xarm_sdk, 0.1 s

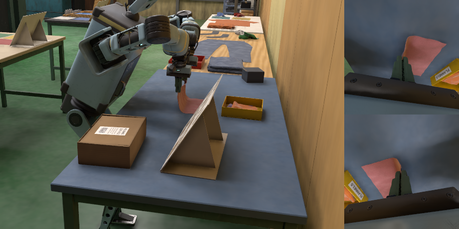R 366 -109 116, -1 10 -99, -100 0 1, 2. L 366 113 114, -2 -34 -94, 100 -1 -2, 2. Base. Camera 646 -1947 662, -15 93 -34, 98 18 3
right.set_servo_cartesian([366.2, -109.3, 115.9, 179.2, 5.7, -90.3])
right.set_gripper_position(14)
left.set_servo_cartesian([365.5, 112.6, 114.0, -178.6, 20.0, 90.1])
left.set_gripper_position(16)
base.move(0.0, 0.0, 0.0)

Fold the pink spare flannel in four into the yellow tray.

right.set_servo_cartesian([388.9, -108.2, 113.8, 176.1, 5.6, -90.6])
right.set_gripper_position(2)
left.set_servo_cartesian([386.1, 112.6, 113.0, -175.4, 20.0, 91.1])
left.set_gripper_position(42)
base.move(0.1, 0.0, 0.0)
